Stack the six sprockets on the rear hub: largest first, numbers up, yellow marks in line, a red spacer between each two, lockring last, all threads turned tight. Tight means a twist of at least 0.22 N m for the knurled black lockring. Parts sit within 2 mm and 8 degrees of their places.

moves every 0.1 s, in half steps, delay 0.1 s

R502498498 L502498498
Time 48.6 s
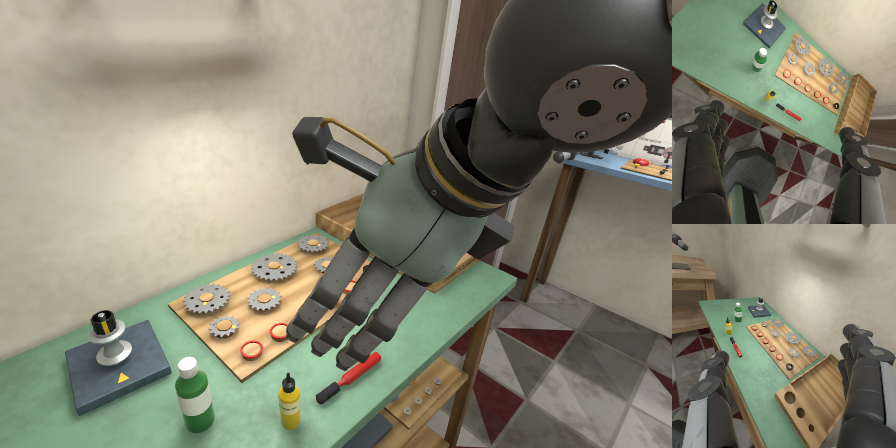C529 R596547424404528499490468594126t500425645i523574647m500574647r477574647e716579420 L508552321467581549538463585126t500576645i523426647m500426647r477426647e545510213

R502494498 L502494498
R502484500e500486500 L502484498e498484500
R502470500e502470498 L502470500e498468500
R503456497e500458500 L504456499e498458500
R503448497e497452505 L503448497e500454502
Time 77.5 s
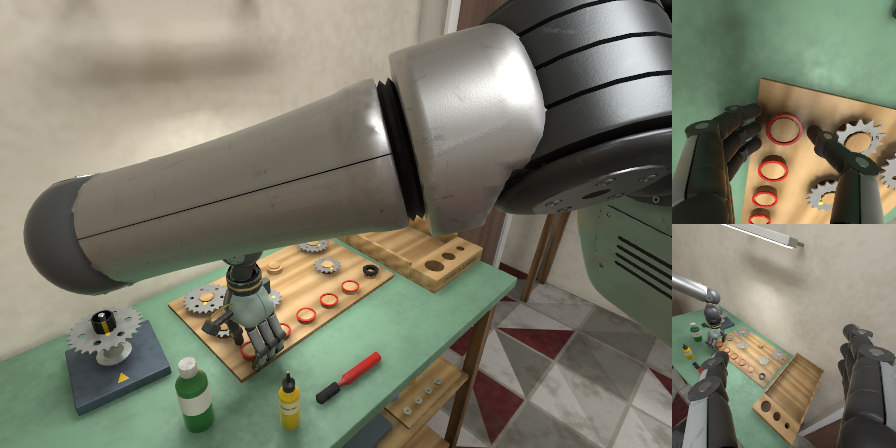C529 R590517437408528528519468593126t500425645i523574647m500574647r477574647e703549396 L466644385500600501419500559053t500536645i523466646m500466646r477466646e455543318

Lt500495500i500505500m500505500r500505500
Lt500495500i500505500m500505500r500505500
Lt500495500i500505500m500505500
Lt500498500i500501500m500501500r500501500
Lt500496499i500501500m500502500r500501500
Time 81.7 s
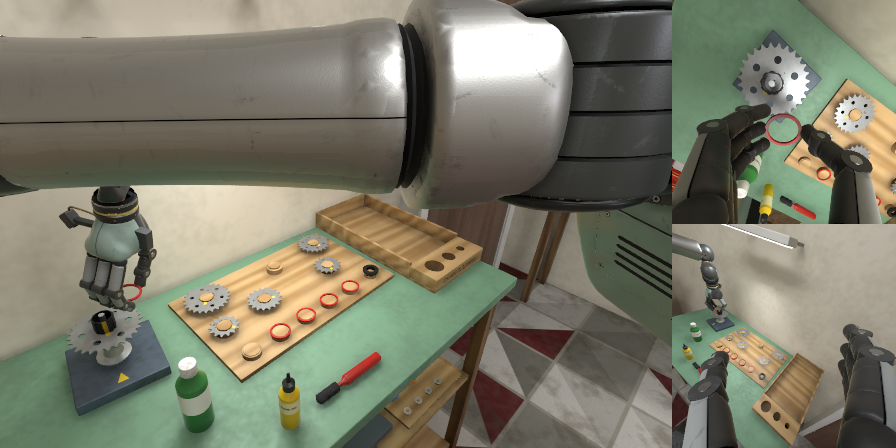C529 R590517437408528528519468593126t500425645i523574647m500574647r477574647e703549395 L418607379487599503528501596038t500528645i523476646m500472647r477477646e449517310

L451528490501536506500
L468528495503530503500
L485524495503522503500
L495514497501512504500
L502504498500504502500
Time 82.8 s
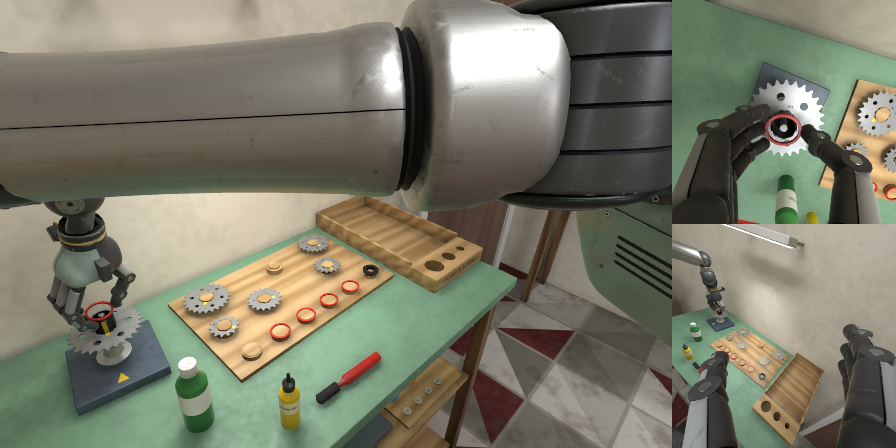C529 R590517437408528528519468593126t500425645i523574647m500574647r477574647e703549395 L404616378484598509559502581038t500528645i523476646m500472647r477477646e449519310

L505508497
L503506497
L504504499502500500500
hold
L502498500
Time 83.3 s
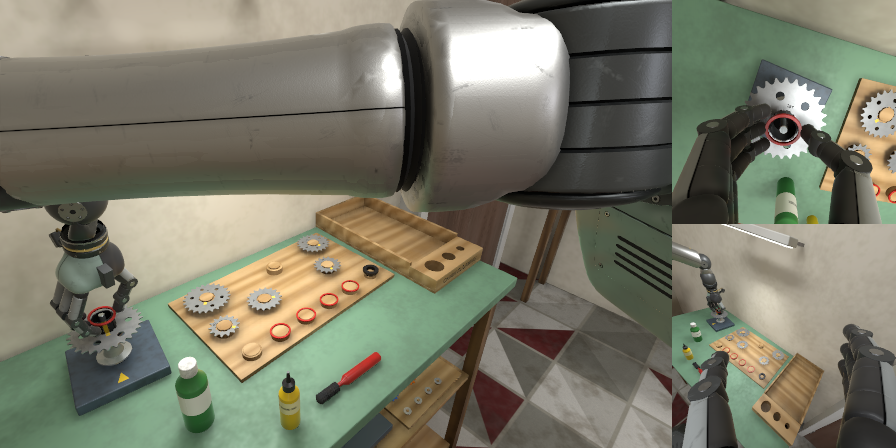C529 R590517437408528528519468593126t500425645i523574647m500574647r477574647e703549395 L405618378485598509558501581038t500528645i523476646m500472647r477477646e449520310

L500496500
L498498500500500498500
L498498500494500491500
L500500502489500486500
L500502502486502484500
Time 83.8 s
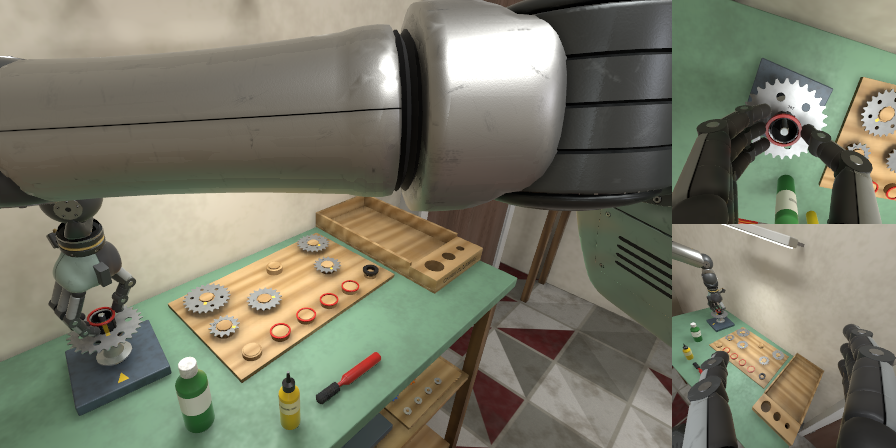C529 R590517436408528529519468593126t500425645i523574647m500574647r477574647e703549395 L404618378488599508558501581038t500528645i523476646m500472647r477477646e449521313

L502502500489500486500e509502570
L502498500494500489500
L502494500497500495500
hold
hold
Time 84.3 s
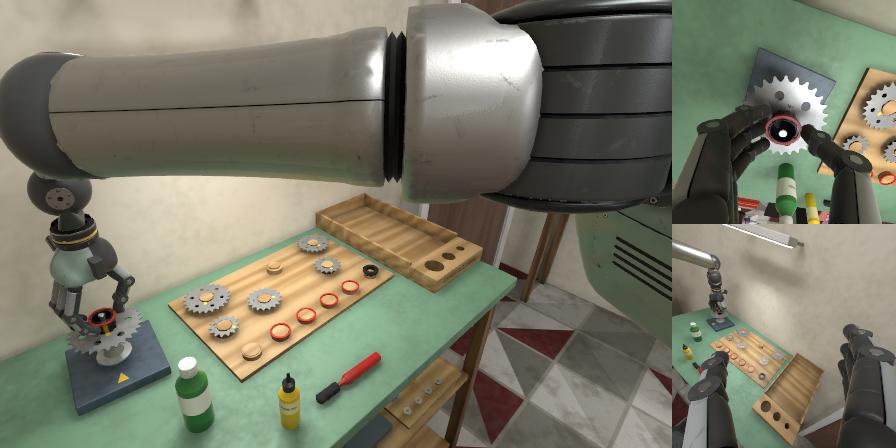C529 R590517437408528528519468593126t500425645i523574647m500574647r477574647e703549396 L404619378499600499559501581038t500528645i523476646m500472647r477477646e451521326

hold
hold
L503506497
L503512497
L503514497
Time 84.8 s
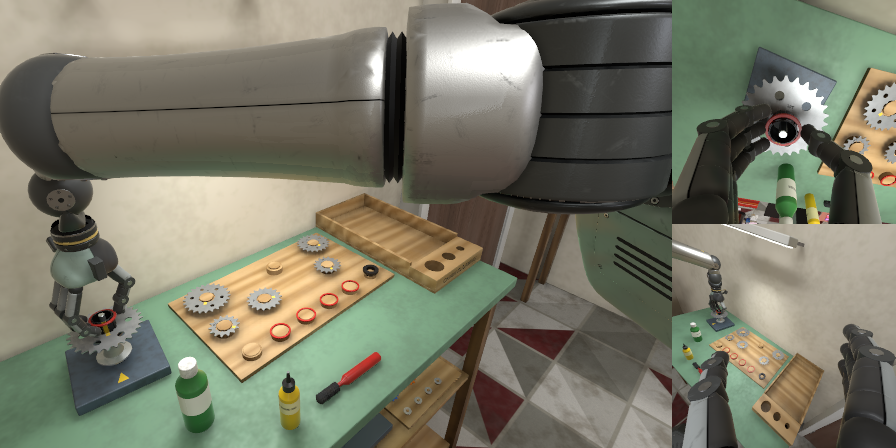C529 R590517437408528528519468593126t500425645i523574647m500574647r477574647e703549396 L404620378499600499559501581038t500528645i523476646m500472647r477477646e451522327

L503512497
L503506497
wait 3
Lt500498500m500503499
Lt500499500m500501500
Lt500501500i500499500m500499500r500499500
